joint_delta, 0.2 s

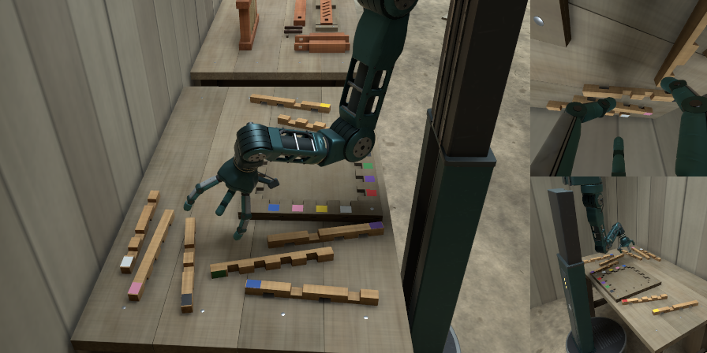R joints -33 5 109 -36 -112 -50, 446 148 82, 47 17 -86, 15 95 27, 94, tips 0 -13 152, 66 38 153, -66 38 153. Torso joints 761. Base. Camera 234 1083 890, 8 -80 -60, -100 -7 -4

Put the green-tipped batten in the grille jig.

R532489505645494687501t500500500i500500500m500500500
